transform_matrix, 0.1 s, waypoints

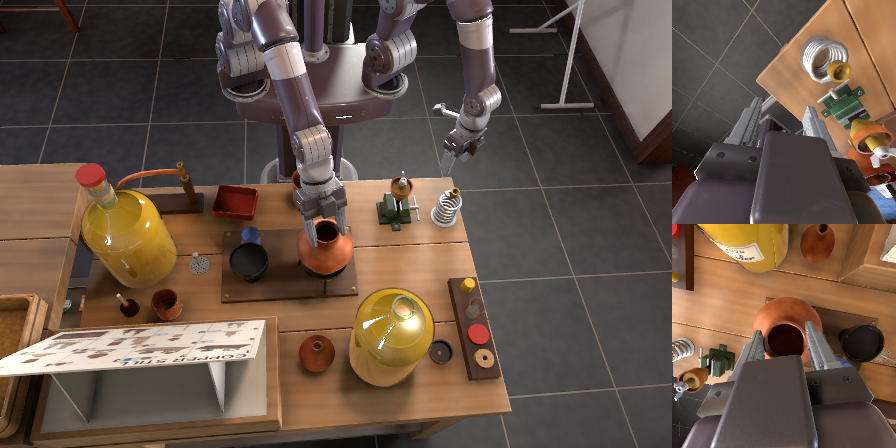R 538 -8 919, 35 14 -93, 35 -94 -1, 59. L 296 352 843, 0 -1 -100, 58 -81 0, 60. Base. Camera 1039 -84 1813, -50 9 -86, 9 99 6
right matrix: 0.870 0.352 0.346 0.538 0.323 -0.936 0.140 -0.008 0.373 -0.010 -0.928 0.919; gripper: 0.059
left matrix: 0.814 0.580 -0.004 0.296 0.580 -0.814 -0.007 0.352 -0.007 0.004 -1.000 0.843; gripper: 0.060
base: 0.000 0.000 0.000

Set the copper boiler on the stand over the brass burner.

right matrix: 0.872 0.348 0.344 0.536 0.320 -0.938 0.135 -0.010 0.369 -0.008 -0.929 0.909; gripper: 0.050
left matrix: 0.814 0.580 -0.004 0.295 0.580 -0.814 -0.007 0.352 -0.007 0.004 -1.000 0.843
